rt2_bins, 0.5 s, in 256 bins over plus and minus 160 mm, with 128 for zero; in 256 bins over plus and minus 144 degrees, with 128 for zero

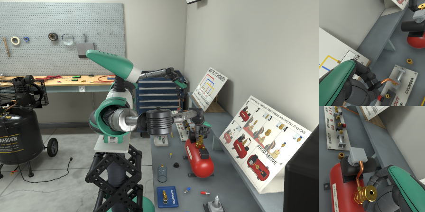R 486 -89 208, -1 0 -100, 69 73 0, 32, tips 15 22 124, 24 69 126, 6 69 125, -10 42 56, -22 42 51. L 443 351 302, 1 0 -100, -87 50 -1, 8, tips 16 -35 124, 24 -58 125, 6 -58 125, -10 -43 56, -22 -42 51. Base. Camera 184 -1119 818, 6 93 -37, 100 -6 0

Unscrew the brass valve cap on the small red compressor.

0 127 129 128 128 128 102 136 128 123 128 128 135 128 128 134 128 128 127 131 128 127 130 128 128 128 128 128 128 255 128 128 128 128 128 128 128 128 128 128 128 128 128 128 128 128 128 128
